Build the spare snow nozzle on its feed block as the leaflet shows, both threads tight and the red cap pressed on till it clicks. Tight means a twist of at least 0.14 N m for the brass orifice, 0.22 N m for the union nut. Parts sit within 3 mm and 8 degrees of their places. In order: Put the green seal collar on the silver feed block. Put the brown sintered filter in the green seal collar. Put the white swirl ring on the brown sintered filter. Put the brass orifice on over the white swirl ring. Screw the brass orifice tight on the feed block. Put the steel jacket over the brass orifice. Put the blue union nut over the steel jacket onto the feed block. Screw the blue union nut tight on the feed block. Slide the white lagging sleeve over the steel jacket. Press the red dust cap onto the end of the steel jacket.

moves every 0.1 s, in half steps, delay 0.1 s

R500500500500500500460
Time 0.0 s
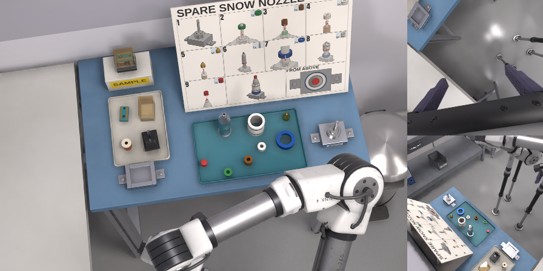C569 R472846310498600508592505462110e555802340

R504504507503498500460e499514508
R509512519506496500460e505528515
R518528542511490501500
R528544566518484500460
R539556585523480499460
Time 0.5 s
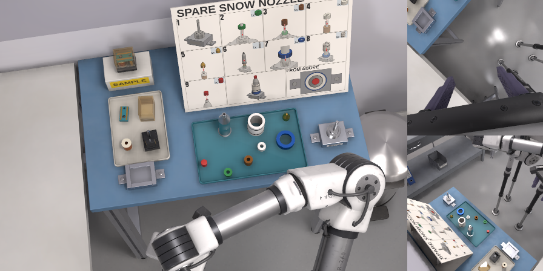C569 R476853320496598518595509471060e560809342

R544564597527478498469
R545566601530478498500
R546566603531478497500
R546564603530476495500e574566479
R546564603532476494500
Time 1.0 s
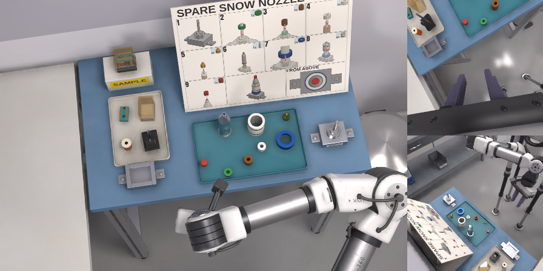C569 R487868343493592538599511492036e578825339

R546564603532478494500
R548564601532480491500
R541562591529482491500
R531558576526484491500
R519550555520486493500
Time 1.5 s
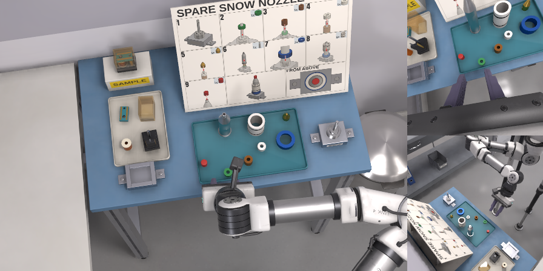C569 R498886368490580560599502513036e593837330

R509540535515490495500
R502526517509494498500
R500510506504498499500
hold
hold
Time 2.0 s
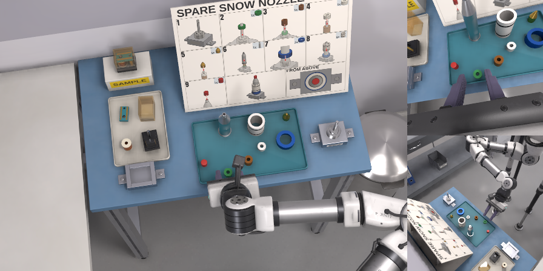C569 R498890372489576564599500517036e594840329

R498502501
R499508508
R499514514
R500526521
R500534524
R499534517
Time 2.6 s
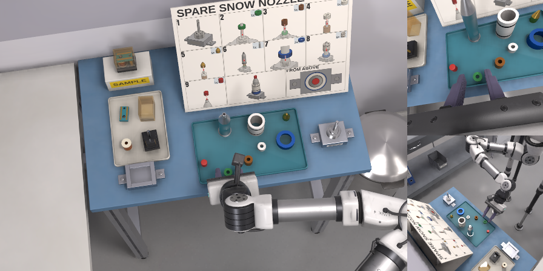C569 R498895376489577563599500517036e594843330

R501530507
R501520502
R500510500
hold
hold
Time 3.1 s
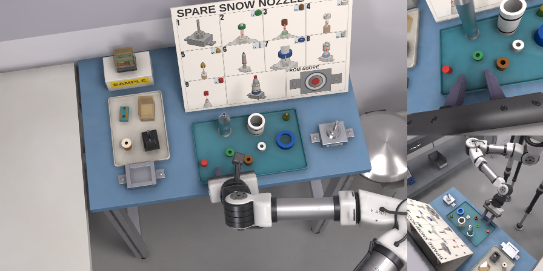C569 R498900377489576564599500516036e593846331

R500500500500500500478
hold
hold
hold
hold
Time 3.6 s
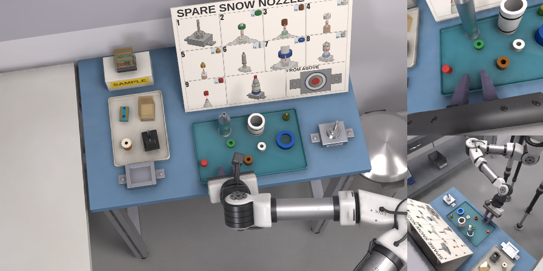C569 R498900377489576564599500516014e593846331

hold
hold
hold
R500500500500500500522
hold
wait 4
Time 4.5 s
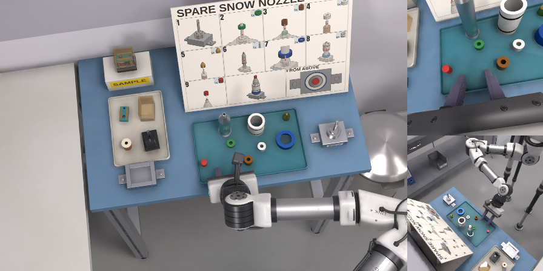C569 R498900377489576564599500516036e593846331

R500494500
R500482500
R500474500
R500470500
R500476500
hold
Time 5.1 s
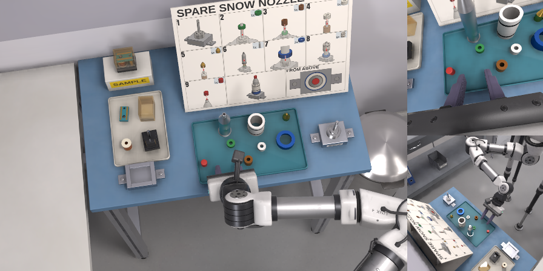C569 R498894377489576564599500516036e594843330

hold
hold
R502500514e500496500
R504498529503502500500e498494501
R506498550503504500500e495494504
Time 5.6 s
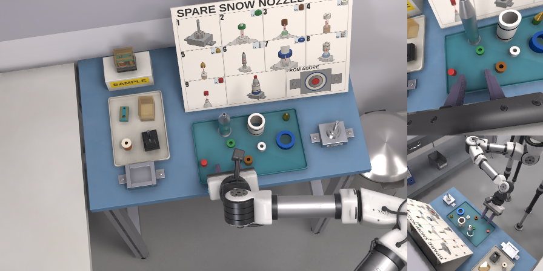C569 R498894379490576564599500516036e593842330

R508498567503504500500
R507502573504504502500
R507508563504504502500
R504518541503504500500
R503524519503502500500
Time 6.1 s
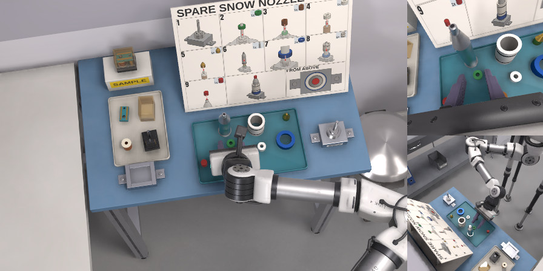C569 R500895395492574566599500512036e591844332

R501524504
R500520500
R500512500
R500508500
hold
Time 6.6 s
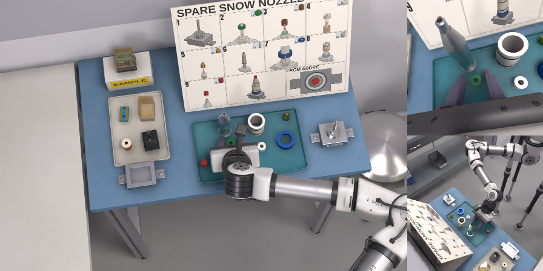C569 R500900396492574567599500512036e591847333

hold
R500500500500500500478
hold
hold
hold
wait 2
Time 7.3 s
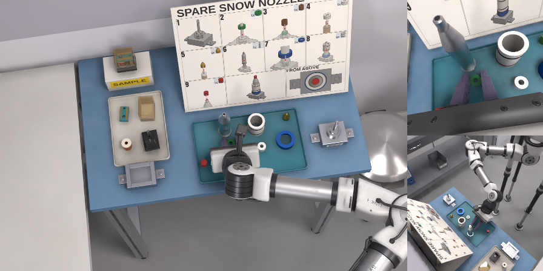C569 R500900396492574567599500512020e591847333

hold
hold
R500486500500500500494
R500470500500502500500
R507450499500504500500
R520438499500508500500
